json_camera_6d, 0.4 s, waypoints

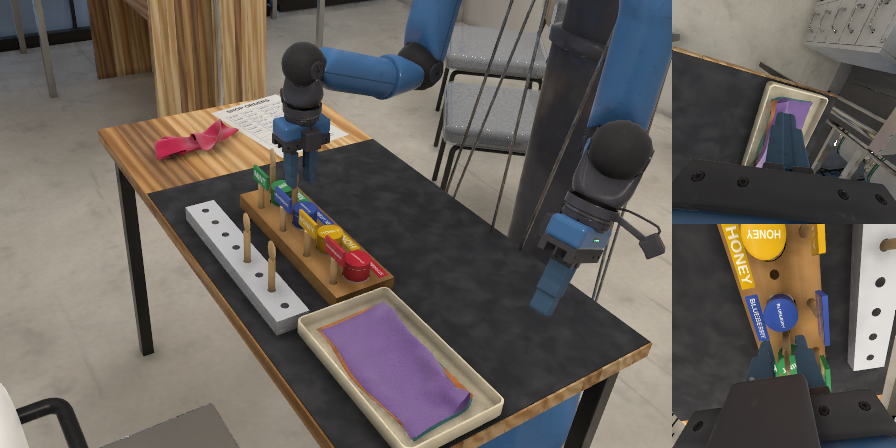R -68 -87 1330, -6 83 55, -85 25 -47, 27. L 279 107 951, -35 90 27, -65 -3 -76, 0. Base. Camera 790, 6 -83 -56
{"right": {"position": [-0.068, -0.087, 1.330], "rotation": [0.526, 0.496, -0.690, -0.848, 0.252, -0.466], "gripper": 0.027}, "left": {"position": [0.279, 0.107, 0.951], "rotation": [0.670, 0.442, -0.596, -0.654, -0.029, -0.756], "gripper": 0.000}, "base": [0.000, 0.000, 0.000]}

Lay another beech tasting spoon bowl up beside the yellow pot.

{"right": {"position": [-0.061, -0.079, 1.289], "rotation": [0.527, 0.495, -0.691, -0.848, 0.254, -0.465], "gripper": 0.027}, "left": {"position": [0.280, 0.107, 0.951], "rotation": [0.670, 0.442, -0.596, -0.654, -0.029, -0.756], "gripper": 0.000}, "base": [0.000, 0.000, 0.000]}
